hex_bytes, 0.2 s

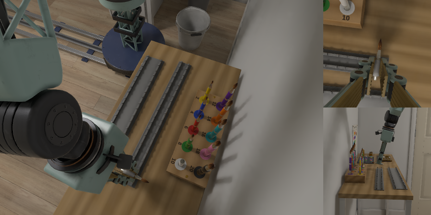R -95 557 42, 20 97 -11, -41 -2 -91, 11. Camera 1427, -1 92 39, 100 1 0

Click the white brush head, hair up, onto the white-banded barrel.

82A7737108079CD7F2FFF
